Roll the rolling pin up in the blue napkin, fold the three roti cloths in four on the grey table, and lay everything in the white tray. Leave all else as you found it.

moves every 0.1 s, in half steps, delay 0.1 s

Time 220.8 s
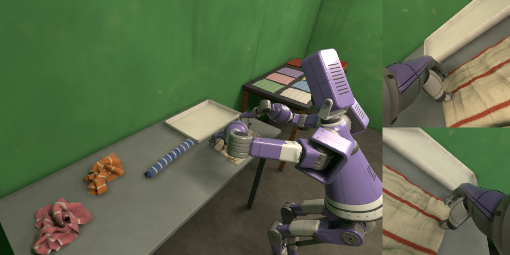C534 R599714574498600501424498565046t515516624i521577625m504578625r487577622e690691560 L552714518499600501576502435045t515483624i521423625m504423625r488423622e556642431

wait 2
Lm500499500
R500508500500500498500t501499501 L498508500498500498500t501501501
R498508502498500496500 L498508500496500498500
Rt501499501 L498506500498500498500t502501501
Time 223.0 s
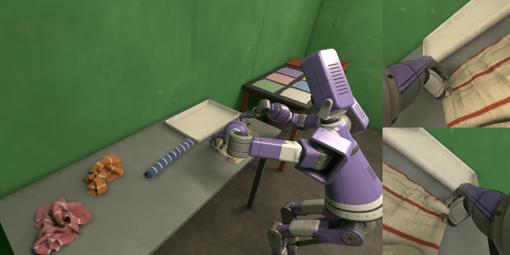C534 R599715575500600500424500565022t516532622i521568624m504571624r487570622e689691560 L552715518500600501576500435023t516468622i521433624m504429624r488431622e556642431

Rt500493501m500503501 Lt500501500i500502500m500503500
Rt500495501i500506501 Lt500499500r500503500
Rt500498500i500503500 Li500502500
Lm500501500
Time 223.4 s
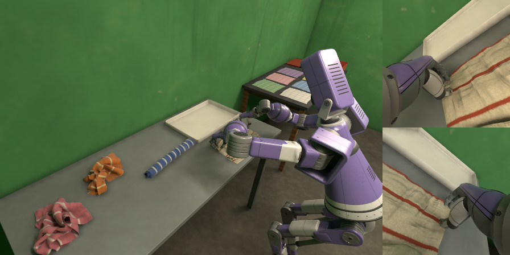C534 R599714575499600500424499565041t515519624i521576626m504575625r487574622e689691560 L552714518500600501576501435022t516470623i521435624m504431624r488436622e556642431

Rm500499500 Lt500501500r500501500
Ri500501500 Li500500501r500501500
Ri500500499 Lt499502501m500500501
R500506500 L500504500t500502501i500499501r500501500
Rt500501501i500499500 L500506500t500502501
R500506500i500498501 Lt500503500i500496500m500499500r500497500
R500508500 Lt500505500i500494500m500497500r500492500
Rt500501500 Lt500506500i500493500m500496500r500491500
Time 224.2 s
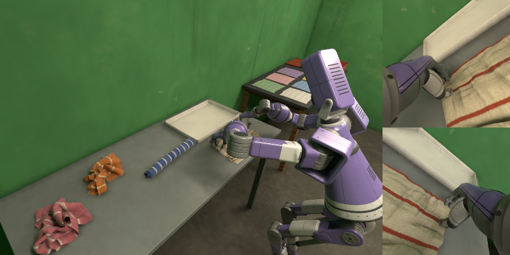C534 R599714575500600500424500565040t515519625i521575626m504574625r487574622e689691560 L552714518500600501576501435024t515472624i521435625m504432625r488436622e556642431

Lt500506501i500494501m499496501r500493500
Ri500499499 Lt500505501i500495501m499496501
R500508500t500504500i500495500m500496500r500497500 L498508500t500503501i500497501m499499501r500501500
Rt500507498i500495499m500498499r500493500
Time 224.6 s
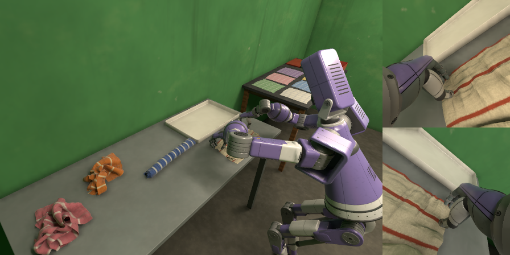C534 R599714575500600500424500565039t515520625i521574625m504574625r487574622e689691560 L552714518500600501576501435034t515478624i521429625m504428625r488427622e556642431

Rt501514497i500493499m500497499 Lt500501500i500499500
Rt501518496i500491498m500496499r500495500
Rt501514497i500492498 Lt500499500i500501500m501500500r500503500
Rt501509498i499493499m500496500r500498500 L500508498t501491498i500505499m501502499r500505500
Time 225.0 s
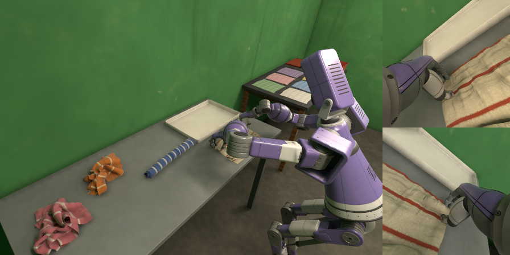C534 R599715575499600500424500565017t516535622i521565624m504569624r487567622e689691560 L552714519500600501576501435034t515478624i521429625m503429625r488430622e556642431

R500506500t499488503i500505502m500500501r500502500 Lt501485497i500508498m500504499
R500500500m500502502 L498500500t501482496i500510498m500505499
R500500500i500508502 Lr500502500
Rt499493501i500506501 Lt501492498i500505499m500503499r500503500
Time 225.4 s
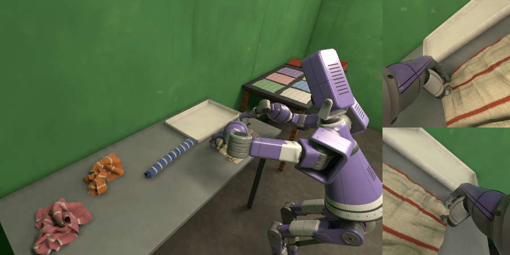C534 R599714575500600500424500565023t515528624i521566625m504568625r487568622e689691560 L552714518500600501576500435012t516463621i521438624m504433624r488434622e556642431

Rt500496501i500504501m499502501 Lt500495499i500504500m500504500r500504500
hold
Lt500499500m500503500r500503500
Lt500503501m500502500r500503500
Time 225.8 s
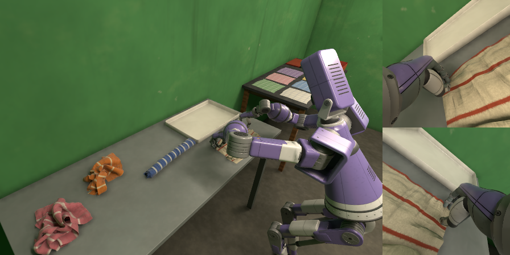C534 R599714575500600500424500565029t515525624i521569626m504569626r487569622e689691560 L551714518500600501576500435002t516457620i521443623m504437624r488438622e556642431

Ri501502500m500501500 L500502502t499505503i500499501r500503500
R500506500 L500504502t499506503i500498501m500500501
Rt500501500i500499500m500498500r500499500 L500506500t499505502i500498501m500499501r500502500
Rt500505499i500496499m501498499r500493500 L500506500t500505501i500497501m500498501r500499500
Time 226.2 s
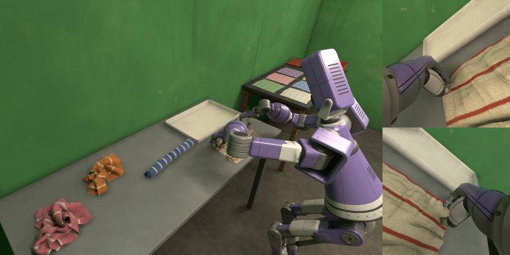C534 R599714575500600500424500565029t515525625i521569626m504569626r487569622e689691560 L551714519500600501576501435006t515462623i521442624m504439624r488441622e556642431

R500508500t501511498i500492499m501496499 Lt500508501i500494501m500496501r500495500
Rt501516496i500490498m500495499 Lt500509501i500492501m500495501r500491500
Rt501512497i499493498 Lt500509501i500492501m500494501
Rt500504499i500497499r500498500 Lt500508501i500493501m500495501
